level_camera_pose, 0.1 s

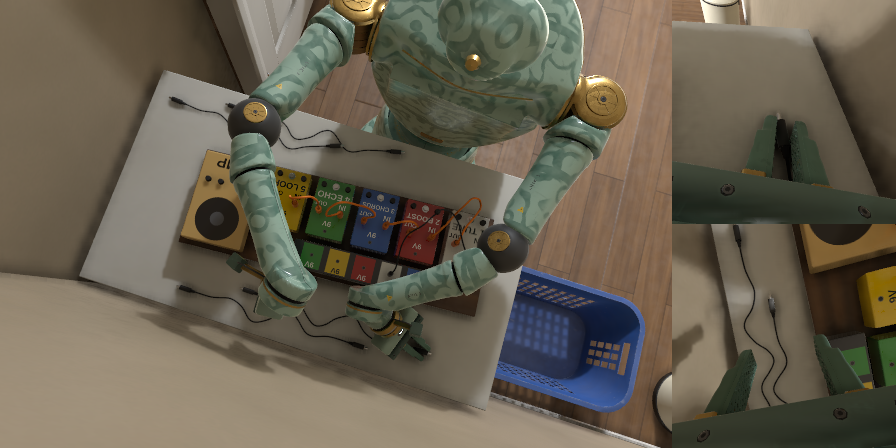R -134 966 48, -29 96 7, 26 1 97, 58. L 194 1128 -92, 63 59 -50, -61 -2 -79, 16. Base. Camera 1944, 0 98 17, 100 0 0
R466741262471596507526501597058 L549782227563559450439498421016 B500500500

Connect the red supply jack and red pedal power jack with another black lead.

R467741262 L548782227563559450439498421000
